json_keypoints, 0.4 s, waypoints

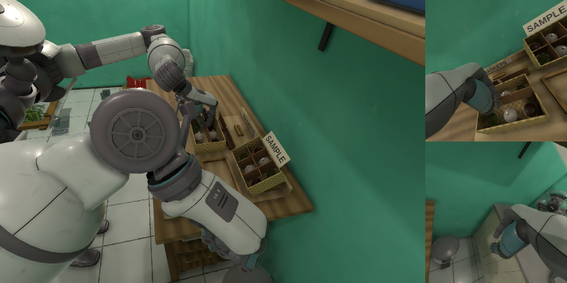R 756 -525 274, 0 0 -100, 86 -50 0, 4, tips 21 40 153, 24 76 154, 9 54 93. L 746 57 86, 7 1 -100, -93 -36 -7, 0, tips 22 -46 153, 25 -66 155, 8 -54 89. Base. Camera 707 -678 649, 7 74 -67, 100 -5 6
{"right": {"points": [755.8, -525.7, 393.9, 745.0, -519.0, 273.9, 766.1, -531.3, 273.8], "thumb": [21.4, 40.0, 152.7], "index": [24.0, 75.6, 154.5], "middle": [8.8, 54.1, 92.5]}, "left": {"points": [737.5, 55.7, 205.7, 736.6, 53.6, 85.3, 755.2, 60.9, 86.6], "thumb": [21.7, -45.7, 153.0], "index": [24.8, -66.0, 155.0], "middle": [8.4, -54.1, 88.7]}, "base": [0.0, 0.0, 0.000]}

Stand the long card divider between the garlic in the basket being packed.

{"right": {"points": [755.8, -525.8, 393.9, 745.0, -519.1, 273.9, 766.1, -531.4, 273.8], "thumb": [21.6, 40.0, 152.7], "index": [24.0, 75.7, 154.5], "middle": [8.8, 54.1, 92.6]}, "left": {"points": [737.1, 55.5, 186.8, 736.2, 53.3, 66.4, 754.7, 60.6, 67.8], "thumb": [21.7, -47.9, 152.4], "index": [25.0, -63.3, 154.2], "middle": [8.4, -54.1, 88.6]}}
